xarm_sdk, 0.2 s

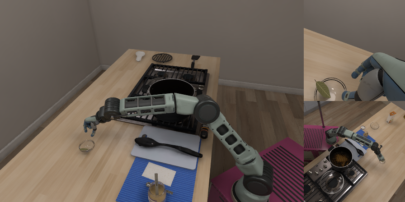R 949 -586 106, 34 5 -94, 47 -87 13, 18, tips 12 18 105, 13 61 105, 5 37 62, -8 34 56, -18 33 50. Camera 984 215 823, -36 -72 -59, -89 46 -3
arm.set_servo_cartesian([948.8, -585.9, 105.5, 172.4, -18.5, 30.6])
arm.set_gripper_position(189)
arm.move_thumb(12.4, 18.2, 104.6)
arm.move_index(12.5, 60.9, 105.2)
arm.move_middle(5.3, 36.5, 62.2)
arm.move_ring(-8.2, 33.7, 55.8)
arm.move_little(-18.2, 32.9, 50.4)

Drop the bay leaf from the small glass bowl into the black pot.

arm.set_servo_cartesian([953.6, -586.6, 100.7, 172.5, -18.6, 31.8])
arm.set_gripper_position(193)
arm.move_thumb(12.3, 18.3, 104.5)
arm.move_index(12.4, 60.7, 105.2)
arm.move_middle(5.2, 36.6, 62.3)
arm.move_ring(-8.2, 33.7, 55.9)
arm.move_little(-18.1, 32.9, 50.5)
